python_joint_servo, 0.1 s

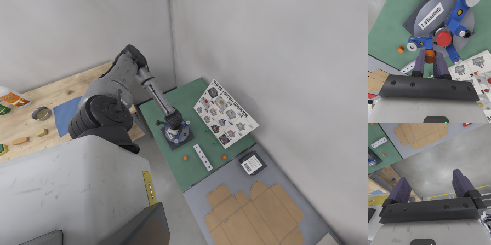R joints 13 122 6 122 128 -89 30, 319 -408 697, 0 0 -100, 0 -100 0, 94. L joints 34 72 -93 128 36 -61 -148, 224 329 175, 0 0 -100, 63 78 0, 22. Torso joints 652. Base. Head 70 66. Camera 180 56 918, 14 38 -91, 94 -34 0
right.servo_j([0.231, 2.135, 0.106, 2.133, 2.226, -1.559, 0.522])
right.gripper.move(0.094)
left.servo_j([0.592, 1.258, -1.623, 2.234, 0.629, -1.063, -2.577])
left.gripper.move(0.022)
torso.move(0.652)
base.move(0.000, 0.000, 0.000)
head.move(1.222, 1.151)

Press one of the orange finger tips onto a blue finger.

right.servo_j([0.232, 2.135, 0.106, 2.132, 2.226, -1.561, 0.521])
left.servo_j([0.584, 1.244, -1.626, 2.213, 0.619, -1.053, -2.574])
left.gripper.move(0.010)
